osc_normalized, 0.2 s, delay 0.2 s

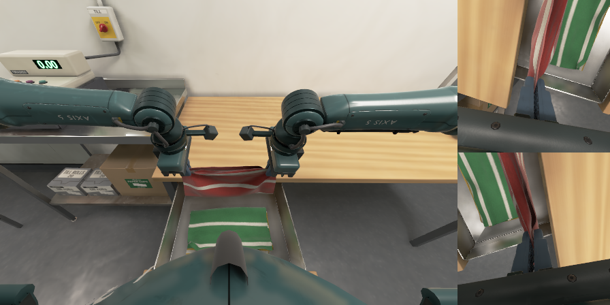R 401 -115 945, 22 4 -97, 98 0 22, 4. L 400 117 946, 20 -3 -98, -98 0 -20, 3. Base. Head 0 43. Camera 112 0 1284, 73 0 -68, 0 -100 0

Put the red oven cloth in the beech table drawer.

[0.016, -0.003, -0.160, 0.013, -0.057, -0.015, 0.90, 0.016, -0.005, -0.164, 0.000, -0.061, -0.002, 0.94, 0.000, 0.000, 0.000, 0.000, 0.000]
